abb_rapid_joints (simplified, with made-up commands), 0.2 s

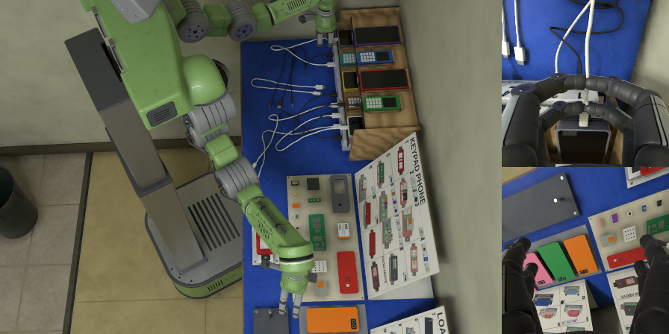R joints 88 -18 79 55 66 -155 -67, 97 -600 1007, 0 0 -100, 70 71 0, 126, tips 18 -74 147, 18 74 147, -18 74 147, -18 -74 147. L joints -5 40 10 46 140 118 28, 643 152 902, -1 0 -100, 45 89 -1, 0, tips 18 5 129, 18 -5 130, -18 -8 131, -18 7 131. Torso joints 784. Base. Camera -124 -968 2527, 17 44 -88, 88 -47 -6
T_ROB_R: MoveAbsJ [87.6,-18.4,79.1,54.8,66.1,-154.9,-66.9], v10, fine, tool0;
T_ROB_R: g_MoveTo 126.1;
T_ROB_R: Set_thumb [18.4,-73.9,146.7];
T_ROB_R: Set_index [18.4,73.7,146.7];
T_ROB_R: Set_middle [-18.4,73.7,146.7];
T_ROB_R: Set_ring [-18.4,-73.7,146.7];
T_ROB_L: MoveAbsJ [-4.5,40.0,9.6,46.0,140.5,118.1,28.1], v10, fine, tool0;
T_ROB_L: g_MoveTo 0.0;
T_ROB_L: Set_thumb [17.9,5.4,128.8];
T_ROB_L: Set_index [18.4,-4.6,129.6];
T_ROB_L: Set_middle [-18.4,-8.4,131.4];
T_ROB_L: Set_ring [-18.4,6.6,131.3];
Set_torso [783.7];
Set_base [0.0,0.0,0.0];

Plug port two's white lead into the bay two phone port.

T_ROB_R: MoveAbsJ [87.4,-18.2,78.9,54.8,66.0,-154.8,-66.8], v10, fine, tool0;
T_ROB_R: Set_index [18.4,73.6,146.7];
T_ROB_R: Set_middle [-18.4,73.6,146.7];
T_ROB_R: Set_ring [-18.4,-73.6,146.7];
T_ROB_L: MoveAbsJ [-4.7,41.0,9.1,45.4,141.0,117.3,28.7], v30, fine, tool0;
T_ROB_L: Set_thumb [18.1,-7.0,120.4];
T_ROB_L: Set_index [18.4,16.8,113.1];
T_ROB_L: Set_middle [-18.4,16.1,112.9];
T_ROB_L: Set_ring [-18.4,-17.0,112.8];
